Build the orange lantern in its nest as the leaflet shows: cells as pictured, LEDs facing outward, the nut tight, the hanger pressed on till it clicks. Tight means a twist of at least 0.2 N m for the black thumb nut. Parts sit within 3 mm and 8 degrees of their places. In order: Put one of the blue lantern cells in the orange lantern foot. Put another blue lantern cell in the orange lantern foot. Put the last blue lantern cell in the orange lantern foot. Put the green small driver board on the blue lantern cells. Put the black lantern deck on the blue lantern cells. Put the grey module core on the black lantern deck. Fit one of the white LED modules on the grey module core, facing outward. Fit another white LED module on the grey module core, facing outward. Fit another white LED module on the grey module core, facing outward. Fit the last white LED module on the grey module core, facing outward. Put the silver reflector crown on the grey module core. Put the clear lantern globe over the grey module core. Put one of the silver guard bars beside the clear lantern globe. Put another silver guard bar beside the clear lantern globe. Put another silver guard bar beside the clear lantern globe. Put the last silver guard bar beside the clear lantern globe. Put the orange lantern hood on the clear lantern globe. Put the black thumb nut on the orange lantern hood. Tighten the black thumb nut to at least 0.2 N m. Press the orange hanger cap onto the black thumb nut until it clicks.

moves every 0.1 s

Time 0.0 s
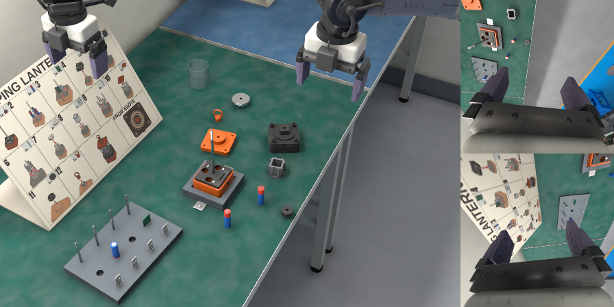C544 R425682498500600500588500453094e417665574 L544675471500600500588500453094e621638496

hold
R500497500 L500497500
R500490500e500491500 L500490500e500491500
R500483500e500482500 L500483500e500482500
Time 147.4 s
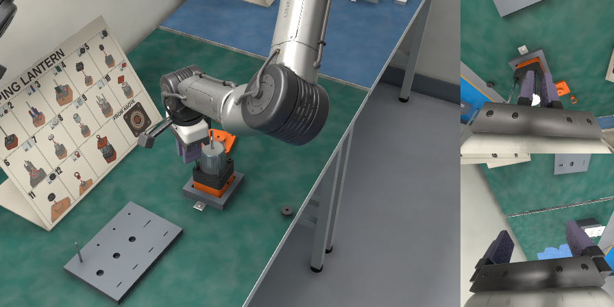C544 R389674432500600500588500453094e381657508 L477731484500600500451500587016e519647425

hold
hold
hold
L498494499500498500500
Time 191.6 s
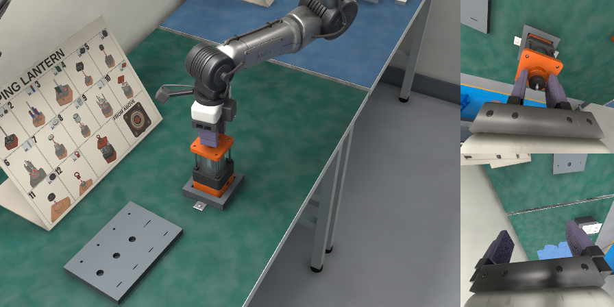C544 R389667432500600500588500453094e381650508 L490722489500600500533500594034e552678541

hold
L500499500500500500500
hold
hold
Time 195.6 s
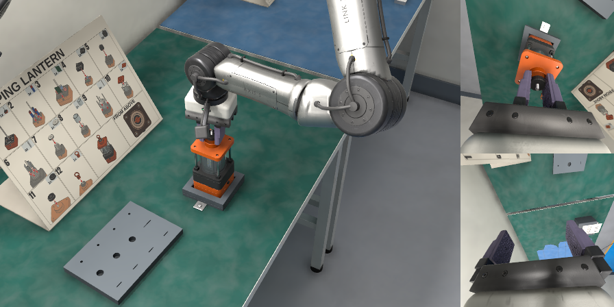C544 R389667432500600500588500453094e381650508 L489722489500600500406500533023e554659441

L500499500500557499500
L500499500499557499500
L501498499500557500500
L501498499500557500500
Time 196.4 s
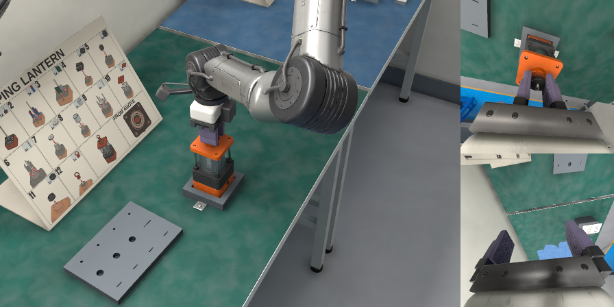C544 R389667432500600500588500453094e381650508 L489722489499600500549500587023e527641425

L500498499500546499500
L500499499500533500500
L501499500499518500500
hold
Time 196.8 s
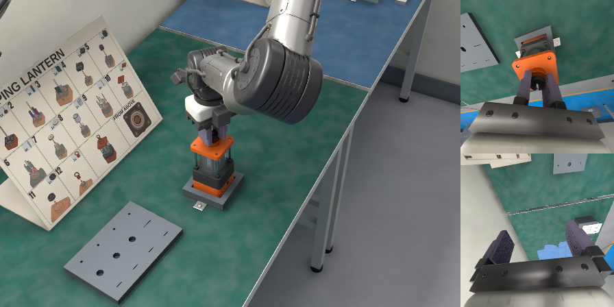C544 R389667432500600500588500453094e381650508 L489722489499600500584500554023e515634423

hold
hold
L500498500500500499511
hold
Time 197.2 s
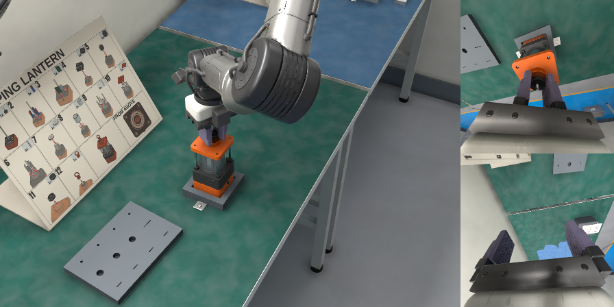C544 R389667432500600500588500453094e381650508 L489722489500600500585500552023e515634423

hold
hold
hold
hold
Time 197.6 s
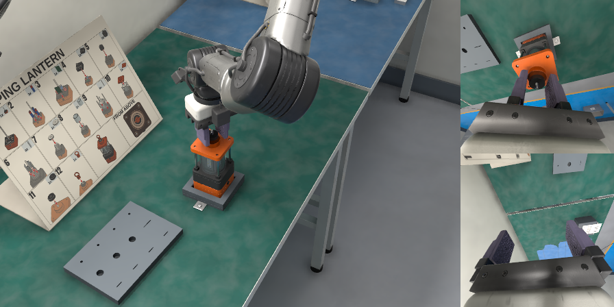C544 R389667432500600500588500453094e381650508 L489721489500600500585500552034e515633423

L500501500500494500500
L500501500500483500500e518511501
L501501500500468500500
L501501500500454500500
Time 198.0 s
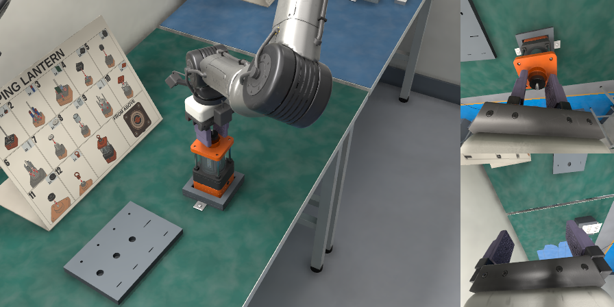C544 R389667432500600500588500453094e381650508 L489722489500600500570500571034e521637424

L500501500500446500500
L500500500500444501500
L500500500500443501500
L500500500500443500500
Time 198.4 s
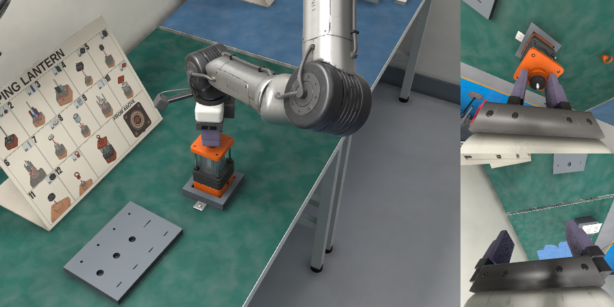C544 R389667432500600500588500453094e381650508 L489722489500600500499500600034e537647428

L500500500500444500500
L500500500499444500500
L500500500499443500500
L500501500500443500500
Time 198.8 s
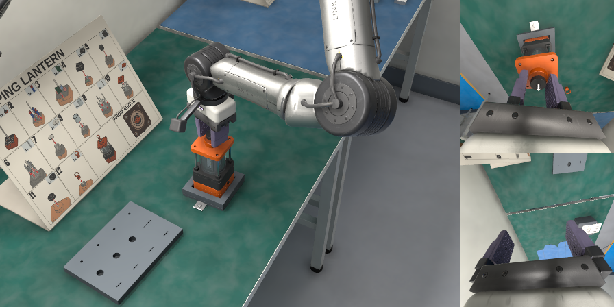C544 R389667432500600500588500453094e381650508 L489722489500600500426500568034e549656436

L500501500500443501500
L500500500499443501500
L500500501499443500500
L500500501500443500500
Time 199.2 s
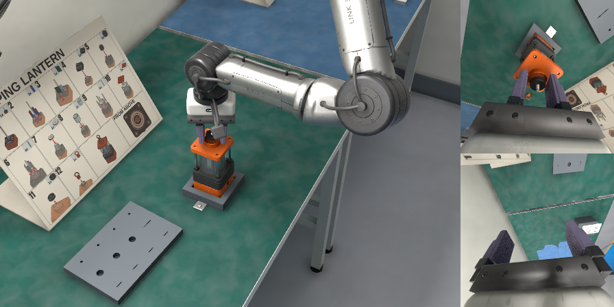C544 R389667432500600500588500453094e381650508 L489722489500600500400500502034e559664447

L500500500500443500500
L500500500500443500500
L500500500500444500500
L500500501499444501500
